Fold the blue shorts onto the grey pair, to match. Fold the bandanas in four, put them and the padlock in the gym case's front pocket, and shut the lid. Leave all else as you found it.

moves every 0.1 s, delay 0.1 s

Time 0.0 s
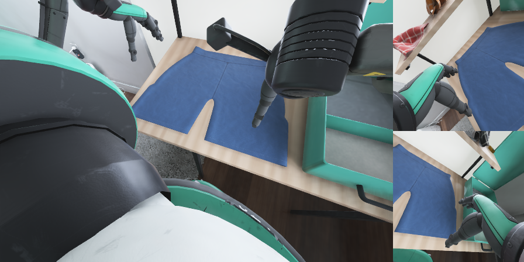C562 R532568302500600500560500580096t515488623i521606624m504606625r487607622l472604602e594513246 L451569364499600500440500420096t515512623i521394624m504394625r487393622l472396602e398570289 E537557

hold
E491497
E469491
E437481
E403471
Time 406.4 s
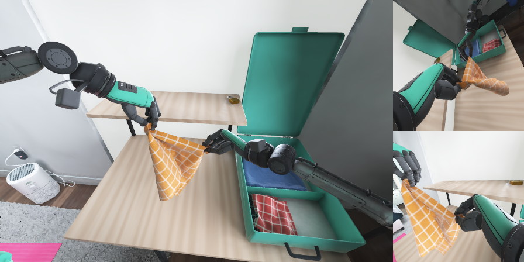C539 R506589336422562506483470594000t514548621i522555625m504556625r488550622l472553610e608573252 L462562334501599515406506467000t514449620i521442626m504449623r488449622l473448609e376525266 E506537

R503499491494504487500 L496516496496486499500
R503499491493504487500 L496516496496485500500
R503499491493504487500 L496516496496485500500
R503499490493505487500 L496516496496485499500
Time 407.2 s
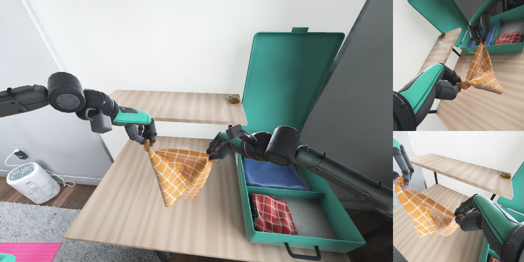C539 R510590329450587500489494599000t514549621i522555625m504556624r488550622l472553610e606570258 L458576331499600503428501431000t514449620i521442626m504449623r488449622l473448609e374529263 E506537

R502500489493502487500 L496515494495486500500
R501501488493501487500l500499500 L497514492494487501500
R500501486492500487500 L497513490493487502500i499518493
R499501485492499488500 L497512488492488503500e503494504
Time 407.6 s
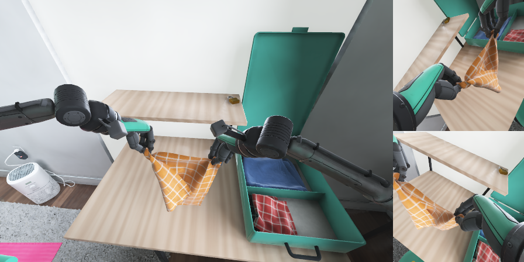C539 R511590324466594492494506600000t514549621i522555625m504555624r488550622l472552610e602568265 L457582329499600495444495417000t514449620i521442626m504449623r488449622l473448609e374530262 E506537

R498501484491497488500 L497512486491489503500e502494504
R498501484491497488500 L497510486490489503500e502497505
R498500484492497489500 L496510486490489503500r500501500
R498501485493497490500 L497509487491490503500
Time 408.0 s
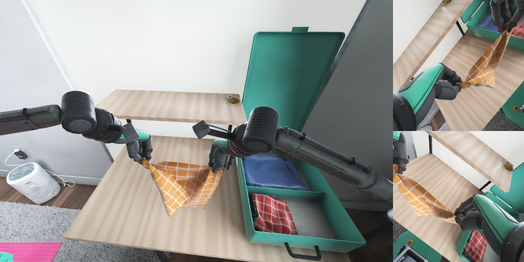C539 R511590317483596480493519598000t514549621i522555625m504555624r488550622l472552610e597566272 L455587323497598482459482411000t514449620i521442626m504449623r488449622l473448609e374528264 E506537

R498501488494498492500e490493511 L498508489493492503500
R499500491495498494500 L498506492495494502500
R500500495497499496500 L499503495497497501500
R500501497498499498500 L500502497498498501500
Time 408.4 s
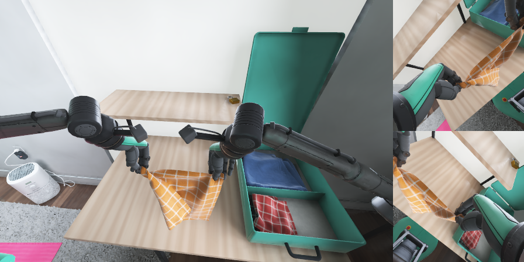C539 R511591311495596471493529596000t514549621i522555626m504555624r488550622l472552610e593564277 L454591318496596471471471409000t514449620i521442626m504449623r488450622l473448609e375528266 E506537

L500500499
L500499500500500500500
hold
hold
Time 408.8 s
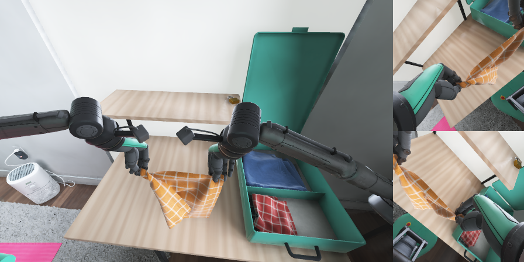C539 R511591310497595469493531595000t514549621i522555626m504555624r488550622l472552610e592564277 L454591317496595469473470409000t514449620i521442626m504449623r488450622l473448609e375528266 E506537

hold
hold
hold
hold
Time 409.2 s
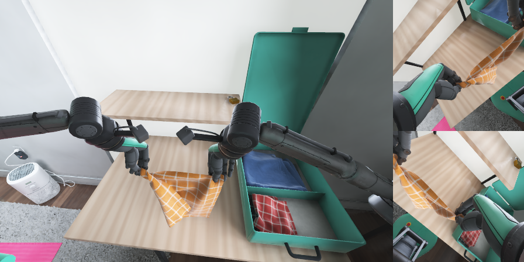C539 R511591310497595469493531595000t514549621i522555626m504555624r488550622l472552610e592564278 L454591317496595470472470409000t514449620i521442626m504449623r488450622l473448609e375528266 E506537

L500500500
hold
hold
hold
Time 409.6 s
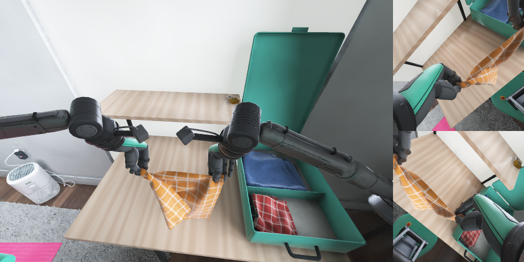C539 R511591310497595469493531595000t514549621i522555626m504555624r488550622l472552610e592564277 L454591317496595470472470409000t514449620i521442626m504449623r488450622l473448609e375528266 E506537

hold
hold
hold
R500498501501501500500 L500500500500500499500
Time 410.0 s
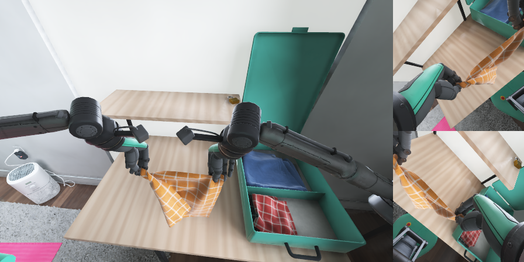C539 R511591310497595469493531595000t514549621i522555626m504555624r488550622l472552610e592564277 L454591317496595470472470409000t514449620i521442626m504449623r488450622l473448609e375528266 E506537

R500496502 L500500501500499498500
R499492505503503498500 L501501503501498496500
R497488508505504497500 L502501506501497493500
R496482512507506496500e492484513 L502503508502496490500
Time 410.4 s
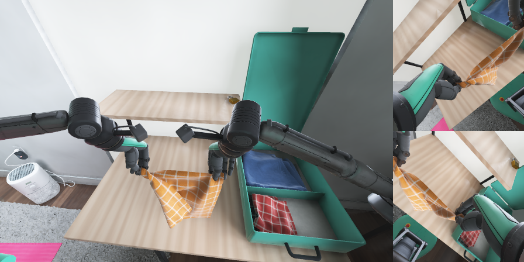C539 R511590312497596471495529596000t514549621i522555626m504555624r488550622l472552610e591563278 L454591318499595470473471408000t514449620i521442626m504449623r488450622l473448609e375529265 E506537

R496478515509507496500e493474515 L502504509502495488500
R496475516510508495500e492464517 L503504510503494487500
R496475516511509495500e491461516 L504504511503494486500
R495475517511509495500e490458514 L504504511503494485500
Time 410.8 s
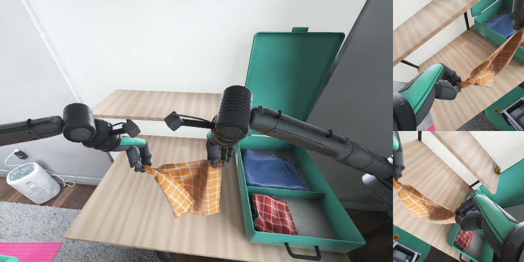C539 R510581318500599483506517598000t514549621i522555626m504555624r488550622l472552610e588553284 L456593322517595473475478406000t514449620i521442626m504449623r488450622l473448609e373532261 E506537

R495475517510509495500e487458512 L505504510503494485500
R495474516509509496500e486460509 L507504510503493485500
R495475514508510496500e485464507 L509505509502493484500
R494475513508510496500e481465506 L512504509502493483500
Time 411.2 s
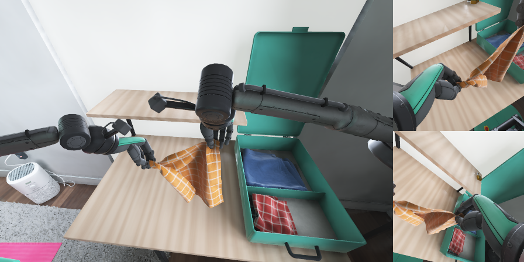C539 R508571325506600497520502598000t514549621i522555626m504555624r488550622l472552610e583536289 L459594326538590480479487403000t514449620i521442626m504449623r488450622l473448609e372535257 E506537

R494476512507511496500e479468505 L514504509502493483500
R494476512506511496500e478469503 L515504509503493482500
R494475512506511497500e479470501 L516504508503493482500
R494476511506510497500e478470499 L516504507502493483500
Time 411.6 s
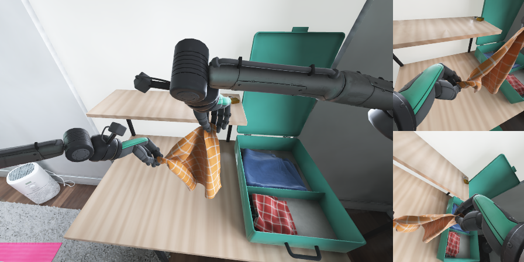C539 R506560331512599505534491594000t514549621i522555626m504555624r488550622l472552610e575522291 L466596331561578487486494401000t514449620i521442626m504448623r488450622l473448609e372536258 E506537

R494477510505510497500e479470497 L515503507502493484500
R495481509504509497500e481472495 L513503505501494486500
R496485507504507498500e485476494 L511503503500496488500
R498490505503504499500e490483495 L507502502500498492500
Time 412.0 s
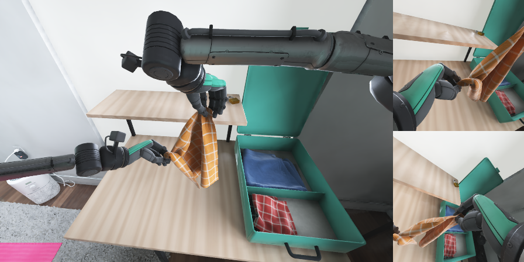C539 R503551336517598510546483587000t514549621i522555626m504555624r488550622l472552610e566510290 L472597334578563496495499400000t514449620i521443626m504448623r488450622l473448609e373538261 E506537

R499494502e495489496 L503500502501499496500
Re498495498 L501499501501499499500
R500500500500500500500
R500499500
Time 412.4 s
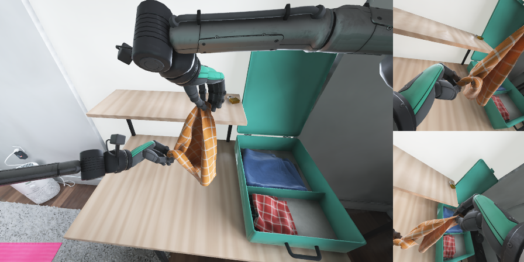C539 R503548337518598512549480585000t514549621i522555626m504555624r488550622l472552610e564505289 L475597335582557498497500400000t514449620i521443626m504448623r488450622l473448609e374541262 E506537

hold
L499500500
hold
hold
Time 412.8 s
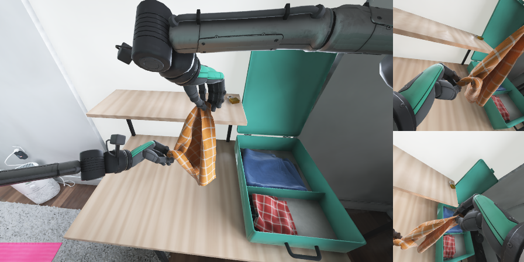C539 R503548337518598512549480585000t514549621i522555626m504555624r488550622l472552610e564505289 L475597335582557498497500400000t514449620i521443626m504448623r488450622l473448609e373541262 E506537

hold
hold
Lt504485492i499517493r500499500
Lt503494498i499512496m501501500r500497500l499498500
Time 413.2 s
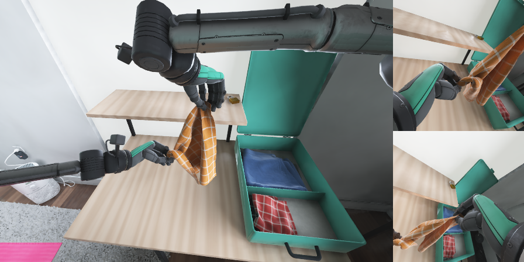C539 R503548337518598512549480585000t514549621i522555626m504555624r488550622l472552610e563505289 L474597335582557498497500400000t514449620i521443626m504448623r488450622l473448609e373541262 E506537

L500500500t501509503i499503499m500495501r500493500l499493500
Lt501516504i499498500m500493502r500493500l499492500
L499500500t501518504m500492501r500493500l500494500
L499500500t501519503i499495499m500492501r500493500l500494500
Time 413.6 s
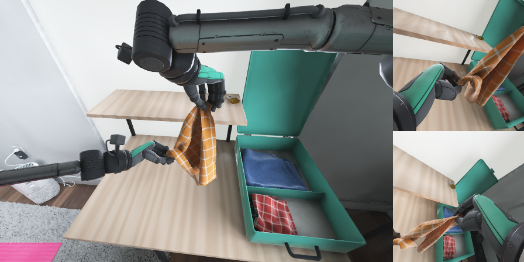C539 R503548337518598512549480585000t514549621i522555626m504555624r488550622l472552610e564505289 L474597335582557498497500400000t514455622i521442626m504445624r488444621l472442609e373541262 E506537

L499500500t500507501i500497500m500496500r500496500l501496500
Lt500504500i500495500m500495500r500494500l500494500
L499501500i500496500l500495500
Lt500504500i500494500m500495500r500494500l500494500
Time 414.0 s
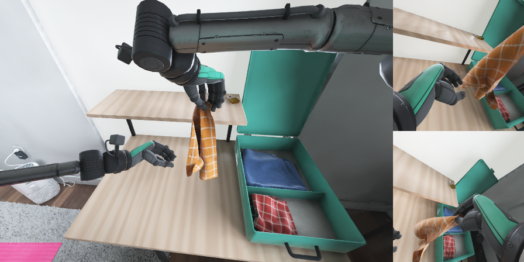C539 R503548337518598512549480585000t514549621i522555626m504555624r488550622l472552610e564505289 L474598335582557498497500400018t515470625i521438625m504437625r488438621l472436609e373541261 E506537

L499500500t500503500i500497500m500497500r500497500l500497500
L497499500499499500500t500505500i500495500m500495500r500495500l500495500
L494499499499499499500i500497500m500497500r500497500l500497500
L488498499500499497500t500504500i500496500m500496500r500496500l500496500
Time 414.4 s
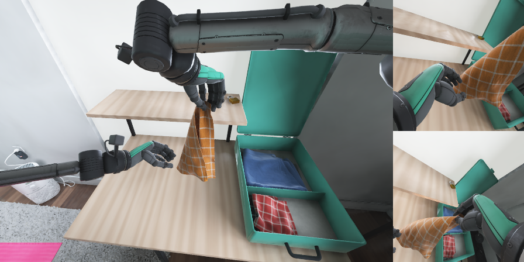C539 R503548337518598512549480585000t514549621i522555626m504555624r488550622l472552610e564505289 L473598335582557498498500400027t515474624i521432625m504432625r488432621l472430609e373541261 E506537

L483497499500498496500
L479496498500497495500
L477496498500497495500
L479497498500498495500
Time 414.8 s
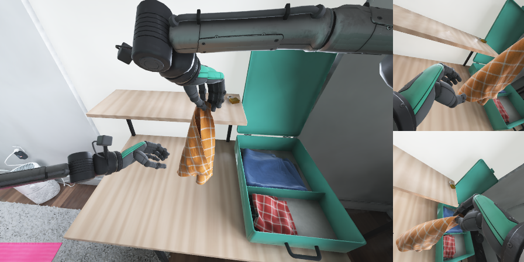C539 R503548337518598512549480585000t514549621i522555626m504555624r488550622l472552610e564505289 L467597335585553500501500400034t515478624i521429625m504428625r488428622l472426609e371540255 E506537

L482497498500499496500
L488498499
L494499500499500499500
L498499500
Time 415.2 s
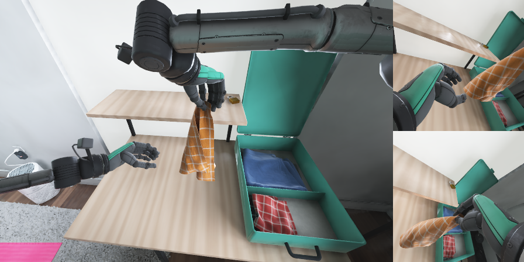C539 R503548337518598512549480585000t514549621i522555626m504555624r488550622l472552610e564505289 L460595334588548503503500400034t515478624i521429625m504428625r488428622l472426609e370539249 E506537

hold
hold
hold
hold
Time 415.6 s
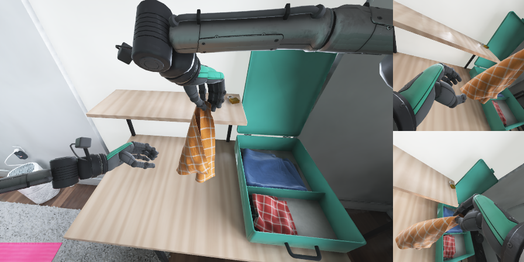C539 R503548337518598512549480585000t514549621i522555626m504555624r488550622l472552610e564505289 L459595334588547503503500400034t515478624i521429625m504428625r488428622l472426609e370539249 E506537

hold
L500500500
hold
hold
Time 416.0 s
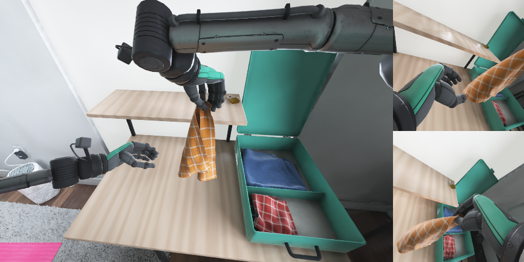C539 R503548337518598512549480585000t514549621i522555626m504555624r488550622l472552610e564505289 L459595334588547503503500400034t515478624i521429625m504428625r488428622l472426609e370539249 E506537

hold
hold
hold
hold
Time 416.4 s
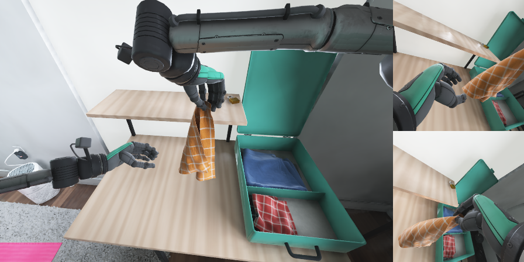C539 R503548337518598512549480585000t514549621i522555626m504555624r488550622l472552610e564505289 L459595334588547503503500400034t515478624i521429625m504428625r488428622l472426609e370539249 E506537

hold
hold
hold
hold
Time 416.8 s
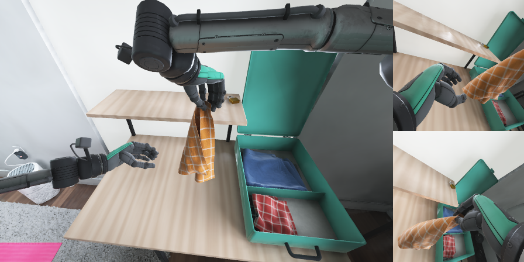C539 R503548337518598512549480585000t514549621i522555626m504555624r488550622l472552610e564505289 L459595334588547503503500400034t515478624i521429625m504428625r488428622l472426609e370539249 E506537

hold
hold
hold
hold
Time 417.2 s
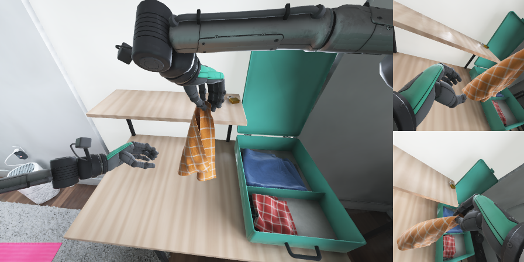C539 R503548337518598512549480585000t514549621i522555626m504555624r488550622l472552610e564505289 L459595334588547503503500400034t515478624i521429625m504428625r488428622l472426609e370539249 E506537

hold
hold
hold
hold
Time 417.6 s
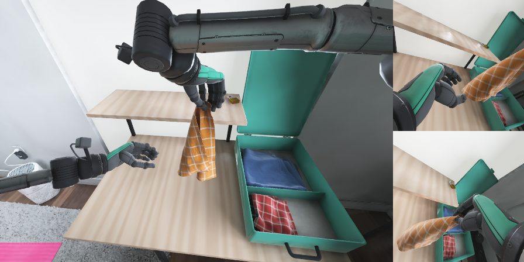C539 R503548337518598512549480585000t514549621i522555626m504555624r488550622l472552610e564505289 L459595334588547503503500400034t515478624i521429625m504428625r488428622l472426609e370539249 E506537

hold
hold
hold
hold
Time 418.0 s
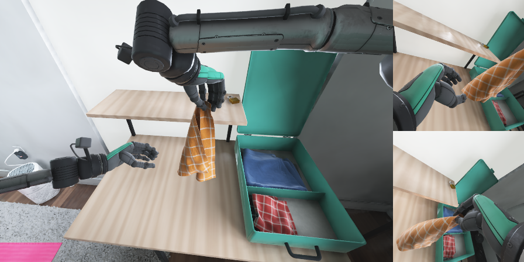C539 R503548337518598512549480585000t514549621i522555626m504555624r488550622l472552610e564505289 L459595334588547503503500400034t515478624i521429625m504428625r488428622l472426609e370539249 E506537

hold
hold
hold
hold
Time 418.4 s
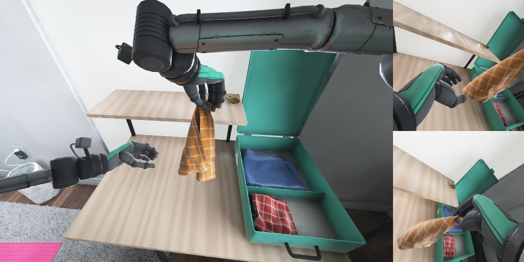C539 R503548337518598512549480585000t514549621i522555626m504555624r488550622l472552610e564505289 L459595334588547503503500400034t515478624i521429625m504428625r488428622l472426609e370539249 E506537

hold
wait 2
R500500500500501500500
Re498495498
R501501501500503500500e496492497
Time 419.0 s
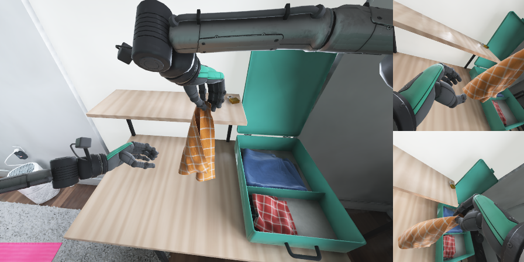C539 R503548337518598512550480584000t514549621i522555626m504555624r488550622l472552610e563505289 L459595334588547503503500400034t515478624i521429625m504428625r488428622l472426609e370539249 E506537

R501502502501505501500e495492497
R501503503501507502500e494494498
R502503504502508502500e492494498
R502504504502509502500e491493497
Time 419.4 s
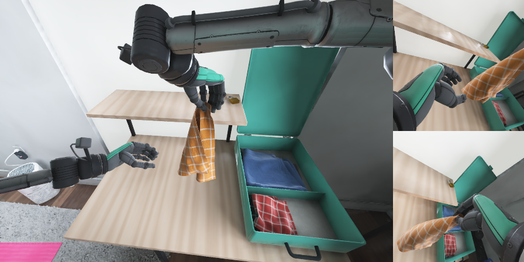C539 R503549338518598512555480581000t514549621i522555626m504555624r488550622l472552610e562502288 L459595334588547503503500400034t515478624i521429625m504428625r488428622l472426609e370539249 E506537

R501504504502510502500e489491496
R501504504501510502500e488491496
R501503504501510502500e490495498
R501504504501510502500e491500501
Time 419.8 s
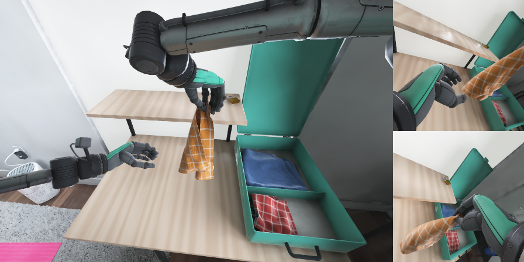C539 R503551340517598512566480572000t514549621i522555626m504555624r488550622l472552610e557499286 L459595334588547503503500400034t515478624i521429625m504428625r488428622l472426609e370539249 E506537

R502504504502510502500e491499500
R502504504502509502500e490495498
R502504504502509502500e490498499
R501503504502510502500e491502501
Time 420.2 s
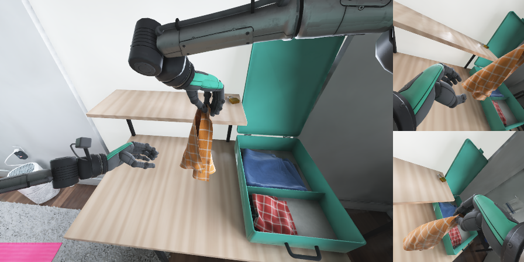C539 R504553341515598511576481562000t514549621i522555626m504555624r488550622l472552610e554498286 L459595334588547503503500400034t515478624i521429625m504428625r488428622l472426609e370539249 E506537

R501505504501510502500e492506503
R501504505501510502500
R501504505502509502500e495510506
R501504504502509502500e498515508
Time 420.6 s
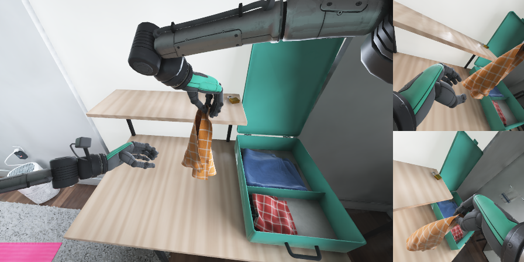C539 R504555343514598511585482550000t514549621i522555626m504555624r488550622l472552610e550499287 L459595334588547503503500400034t515478624i521429625m504428625r488428622l472426609e370539249 E506537

R501504503502510502500e498518509
R501505503501510502500e497518508
R501504504502510502500e496514506
R501505504502510502500e495509503
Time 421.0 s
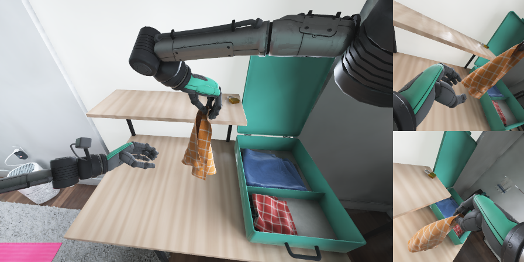C539 R505557345513598512591484537000t514549621i522555626m504555624r488550622l472552610e549506290 L459595334588547503503500400034t515478624i521429625m504428625r488428622l472426609e370539249 E506537

R501504504502509502500e493503501
R501504504501509502500e493502500
R501503504501509502500e494501499
R502503503501508502500e495502500
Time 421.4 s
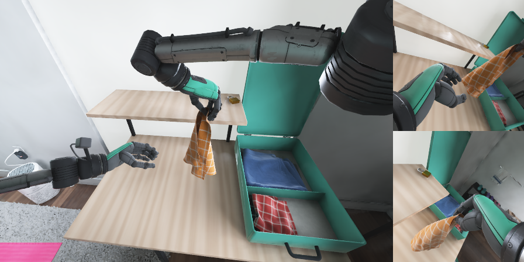C539 R505559347512599512596486524000t514549621i522555626m504555624r488550622l472552610e546508291 L459595334588547503503500400034t515478624i521429625m504428625r488428622l472426609e370539249 E506537

R501502503501506501500
R501501502501503501500
hold
R500500500500501500500
